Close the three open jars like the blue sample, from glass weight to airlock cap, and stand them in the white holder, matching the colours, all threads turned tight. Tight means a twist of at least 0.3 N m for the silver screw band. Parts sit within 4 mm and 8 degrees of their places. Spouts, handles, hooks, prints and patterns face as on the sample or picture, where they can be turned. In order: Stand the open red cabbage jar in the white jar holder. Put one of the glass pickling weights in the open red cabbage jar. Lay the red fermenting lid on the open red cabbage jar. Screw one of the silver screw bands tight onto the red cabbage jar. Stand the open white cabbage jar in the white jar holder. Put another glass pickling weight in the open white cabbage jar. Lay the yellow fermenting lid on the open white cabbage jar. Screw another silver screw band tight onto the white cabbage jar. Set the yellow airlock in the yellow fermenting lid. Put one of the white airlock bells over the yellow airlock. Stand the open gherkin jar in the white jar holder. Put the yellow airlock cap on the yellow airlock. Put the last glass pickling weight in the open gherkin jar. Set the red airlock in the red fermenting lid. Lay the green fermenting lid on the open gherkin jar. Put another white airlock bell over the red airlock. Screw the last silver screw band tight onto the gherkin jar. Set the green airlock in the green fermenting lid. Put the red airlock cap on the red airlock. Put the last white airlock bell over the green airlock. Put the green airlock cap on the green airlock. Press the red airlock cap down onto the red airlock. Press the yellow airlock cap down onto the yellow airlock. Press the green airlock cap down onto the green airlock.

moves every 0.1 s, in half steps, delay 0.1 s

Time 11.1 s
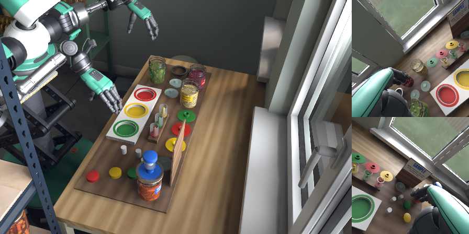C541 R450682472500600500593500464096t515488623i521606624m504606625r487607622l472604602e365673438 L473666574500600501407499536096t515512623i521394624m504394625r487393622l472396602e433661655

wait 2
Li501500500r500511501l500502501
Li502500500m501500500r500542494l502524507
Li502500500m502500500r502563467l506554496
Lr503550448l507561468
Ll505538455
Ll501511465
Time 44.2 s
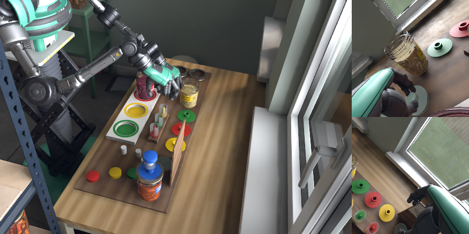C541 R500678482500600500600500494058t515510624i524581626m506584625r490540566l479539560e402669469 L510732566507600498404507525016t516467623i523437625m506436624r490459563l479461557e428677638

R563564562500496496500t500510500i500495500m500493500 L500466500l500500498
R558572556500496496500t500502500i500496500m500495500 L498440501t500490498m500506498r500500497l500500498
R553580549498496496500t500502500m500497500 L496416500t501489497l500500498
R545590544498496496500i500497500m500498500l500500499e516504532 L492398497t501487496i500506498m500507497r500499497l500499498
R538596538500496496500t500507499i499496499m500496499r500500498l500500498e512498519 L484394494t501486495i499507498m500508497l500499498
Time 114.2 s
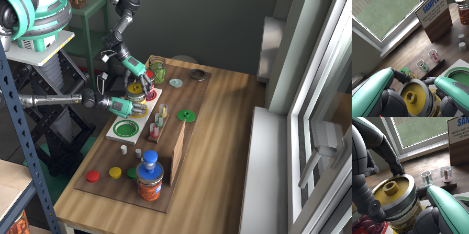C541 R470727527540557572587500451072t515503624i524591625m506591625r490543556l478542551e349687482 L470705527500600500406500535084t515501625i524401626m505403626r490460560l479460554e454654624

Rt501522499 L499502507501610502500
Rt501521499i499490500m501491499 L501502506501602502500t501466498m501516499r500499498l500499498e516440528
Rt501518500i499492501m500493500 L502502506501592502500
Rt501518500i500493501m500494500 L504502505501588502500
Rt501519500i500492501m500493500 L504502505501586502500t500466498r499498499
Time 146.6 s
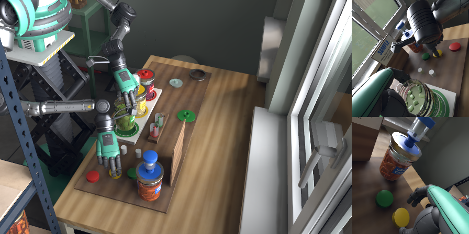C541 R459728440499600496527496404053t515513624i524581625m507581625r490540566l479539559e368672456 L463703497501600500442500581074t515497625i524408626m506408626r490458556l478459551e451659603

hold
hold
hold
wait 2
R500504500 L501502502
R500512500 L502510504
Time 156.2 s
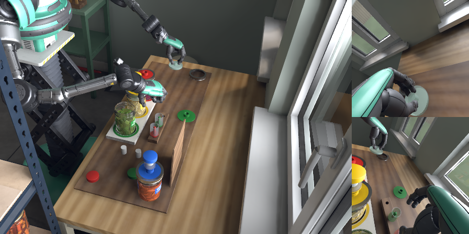C541 R490699493499598519584490554048t515515624i524578625m506578625r490540566l478539559e390665455 L512701582508600501402508482014t515467624i523438625m506437625r490459557l479459552e442654652

R511568480506470499500 L459420428498514501500e529488466
R503544492502486499500 L454430422498512501500e531490456
R499522498499496498500 L449440415500512500500e533496445
L446450410500514500500e531500435
L445462406500514500500e528502427
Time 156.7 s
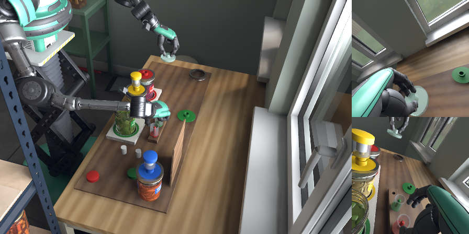C541 R493713488495597525569485571048t515515624i524578625m506578625r490540566l478539559e399666462 L501682563507600500400507493014t515467624i523439625m505437625r490458556l478458551e449651643

L446470403500514500500
L444476404501512502500
L444482404501512502500
L443486402500514500500
L443492401499514498500e507498414
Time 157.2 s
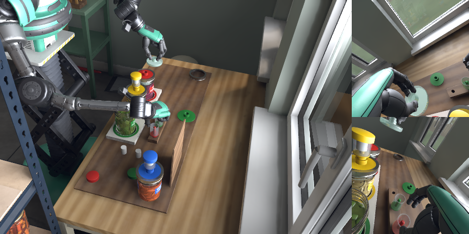C541 R493714488495597525569485571048t515515624i524578625m506578625r490540566l478539559e398666462 L489675542507600500400507504014t515467624i523439625m505437625r490458556l478458551e455652623

L443498401498514501500e503492416
L443506402498512501500e505478420
L444516404500512500500e499480422
L446530408500512500500e488494425
L450550417498512501500e479512435
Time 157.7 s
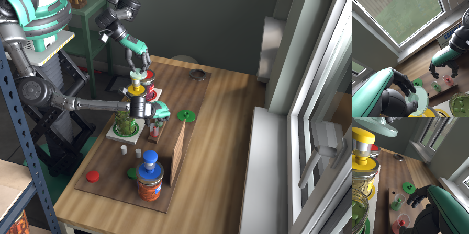C541 R493714488495597525569485571048t515515624i524578625m506578625r490540566l478539559e398666462 L473675514507600499402507516014t515467624i523439625m505437625r490458556l478458551e456649602

L456566427498512501500
L470580450500510500500
L482580468
L492564486497504499500
L496542495
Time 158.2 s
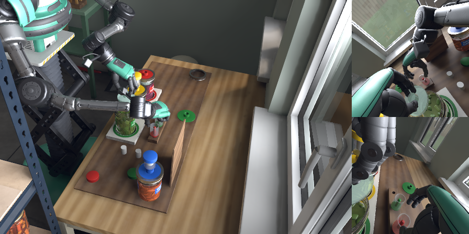C541 R493714488495597525569485571048t515515624i524578625m506578625r490540566l478539559e398666462 L464689499507600499403507525014t515467624i523439625m505437625r490458556l478458551e450654589

L498520501
hold
hold
hold
R500506500t500502500m500499500 L499506503
R502512499t500507500i500497500m500497500r500500499l501500499 L495514504
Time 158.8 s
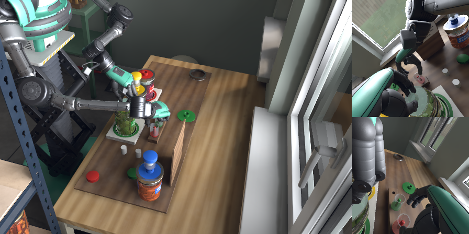C541 R493714488495597525569485571048t515515624i524578625m506578625r490540566l478539559e398666462 L463697497507600498404508526014t515467624i523439625m505437625r490458556l478458551e449657590

R502524499t500502500i500499500m500499500r500499500l501500500 L495528504t499485495r500499500
R502532499t500507499i500496500m500496499r500500499l500500499 L498534501e496506502
R500538500t500498500i500499500m500499500r500500501l500500501 L500536500
R500538500 L500530500
R498530501 L498526501
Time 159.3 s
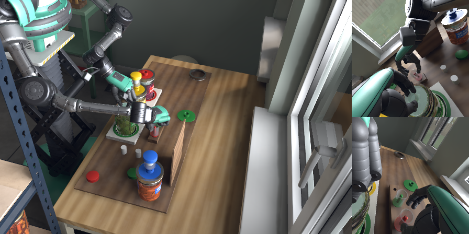C541 R493720488495597525569485571038t515521624i524575625m506575625r490540566l479539559e400667464 L462704498507600498404508526014t514467624i523439625m505437625r490457556l478458551e448659591

R498518501i500501500 L500520500
R500508500 L500510500
hold
hold
hold
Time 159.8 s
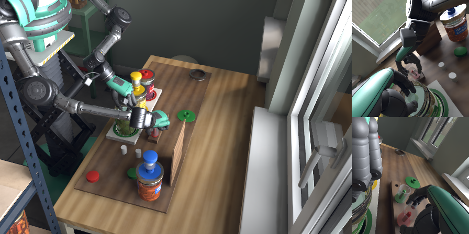C541 R493725488495597525569485571043t515518624i524576625m506575625r490540567l479539560e400668466 L462709498507600498404508526014t514467624i523439625m505437625r490457556l478458551e447660591

Rt500505500i500495500m500495500 Lt500493498i500503499m500505498
Rt500511500i500489500m500489500 L498498501t500499500i500500501m500500501
Rt500511500i500489500m500488500 L496498502t500501500i500499500m500499500
Rt500501500i499500500m500499500r500500499 L496496502t500501500i500498500m500498500
Rt501513497i499497499m500497498r500500498l500500498 L498486501t500502499i500498499m500498499
Rt503525492i498491497m500492495r500500497l501500497 L500470500t500502500i500497500m500497500
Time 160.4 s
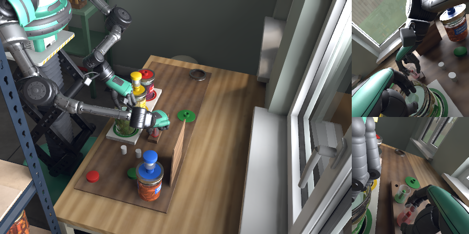C541 R493724488495597525569485571031t515522625i524568626m506568626r490540566l479539560e400668466 L462708498507600498404508526018t514469624i524437625m505436626r490457556l478458551e447660591

Rt503530489i499487496m500487494r500500497 L501444502t500509500i500491500m500492500r500501502l500501503
Rt503528490i498486496r500500497l501501497 L503420507t501514500i500486500m500487500r500502506e519470498
Rt502529490i498484496m499484495r500500497 L512404519501498502500t501518500i500482500m501484500r500501505l501502506e525462507
Rr500500497l500500498 L522400532501496502500t501518500i500482500m501483500r500501503e527464517
Rr500500497l500500498 L537412552501496502500t500518500i500482500m500483500r500500502l500500503e528470536
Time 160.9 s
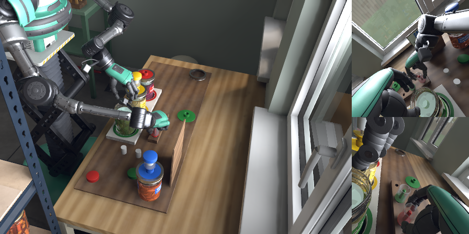C541 R493725487495597525569485571028t515526624i524569625m506568625r490540562l479540556e400667466 L463693499507600498404508525046t515483624i524422625m506422625r490459561l478460555e450655592

R501498502m500486494l500500498 L549430568503496501500t500518500i500483500m500482500r500500502l500500502
R500486500t503530489r500501497l500501498 L561452583501494502500t500518499i500487500m500483500r500500502l500500502
R501470502 L565470587501494502500r500500502
R499440503 L568488593501494502500i500495499r500500502
R498414505i498485495r499501499l500501499 L566500594501494502500e505492589
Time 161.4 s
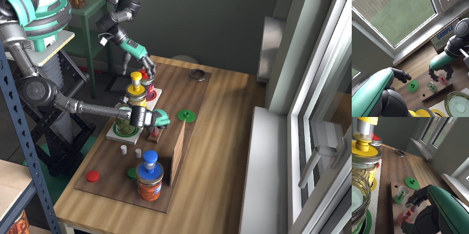C541 R493722488495597525569485571028t515525624i524568625m505568625r490541558l479540553e400667465 L476677516506600498402506521096t515511623i524397625m506395626r490459564l478461559e456650606

R497396512 L566510594501494502500r500501501e500492591
R494388522 L567514591501494502500r500501501e494494587
R491390536r500501499l500501499 L567520591501494502500e487498582
R489396550 L567522591500494500500e483496577
R486408569 L565528592500494500500e479494574
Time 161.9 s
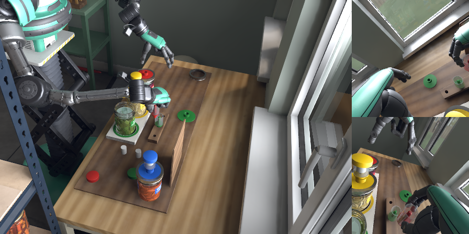C541 R492697492495597524569485571028t515525624i524568625m505568625r490542557l478542551e398663459 L493680540504600499401504516096t515512623i524395624m506394626r490460566l478461559e456649629

R483420583 L564530590501494502500
R478436596 L564532590501494502500
R477450603 L566532589500494500500
R477466610 L564536590500494500500
R476476612 L564538588501494502500
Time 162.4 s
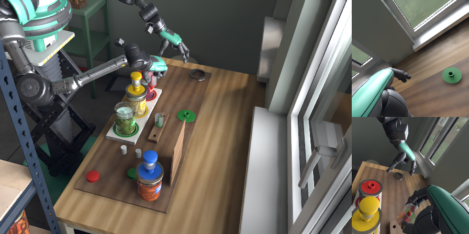C541 R488679514495597524569486571028t515525624i524568625m505568625r490542556l478542551e400661459 L509687563503600499401503511096t515512623i524395624m506394626r490460566l478461559e450648645

R475486615 L563538586501494502500e484490533
R475494615 L563540586500494500500e486490528
R474506613 L563544586500494500500e488496523
R474520609500498500500 L560550585500494500500e490502513
R480540591t502530490r500501500 L559554582500494500500
